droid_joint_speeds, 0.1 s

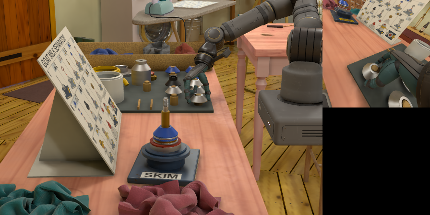R joints 107 65 77 126 -32 39 -32, 367 -80 848, -17 36 -92, 90 43 0, 36, tips 12 5 104, 12 71 105, 5 37 61. Torso joints 510. Base. Camera 466 1541 1343, 1 -95 -31, -100 -1 0

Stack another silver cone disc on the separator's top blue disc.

[0.08, -0.08, 0.19, 0.01, 0.10, 0.11, 0.05, 0.57, 0.000, 0.000, 0.000, 0.000, 0.000, 0.000, 0.000, 0.000, 0.000, 0.000, 0.000, 0.000, 0.00]
